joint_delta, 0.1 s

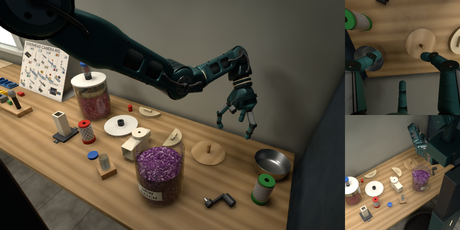R joints 24 46 51 -40 -104 -84, 523 -269 185, -1 1 -100, 60 80 0, 95, tips 0 -61 153, 46 27 153, -46 27 153. Torso joints 780. Base. Camera -128 -343 671, 72 37 -58, 46 -89 0

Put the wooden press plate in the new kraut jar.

R461411623494565377482t500508500i490494500m510494500 B500500500
